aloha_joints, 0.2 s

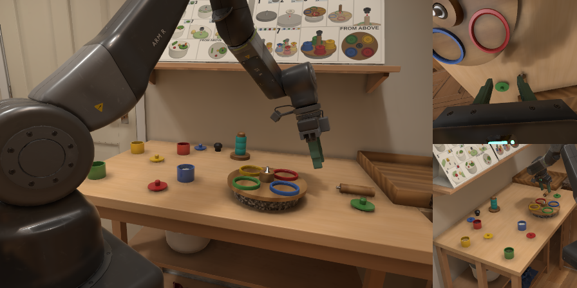R joints 6 50 73 -22 53 -95, 649 -190 959, 6 -31 -95, 98 21 -1, 49. Torso joints 496. Base. Camera -36 -376 1168, 76 60 -25, 62 -78 3
[0.103, 0.872, 1.282, -0.390, 0.931, -1.658, 0.45, 0.496, 0.000, 0.000, 0.000]

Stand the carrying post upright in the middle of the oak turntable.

[0.109, 0.924, 1.278, -0.617, 0.846, -1.553, 0.45, 0.496, 0.000, 0.000, 0.000]
